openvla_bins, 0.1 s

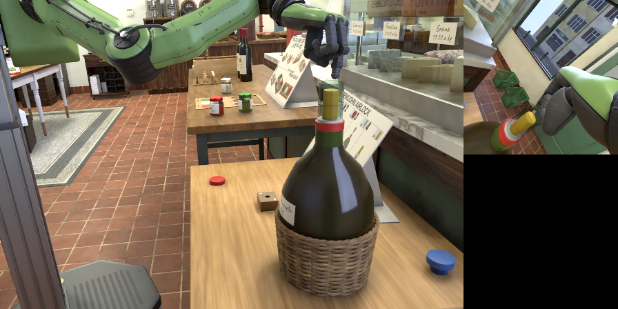R 178 -144 653, 16 99 -4, 63 -13 -76, 0, tips 21 44 81, 17 48 125, 6 43 75, -10 40 66. Base. Camera 510, -5 -94 -35

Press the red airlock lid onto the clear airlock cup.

126 127 126 137 137 129 0 128 128 128 128 128 128 128 128 128 128 128 128 128 128 128
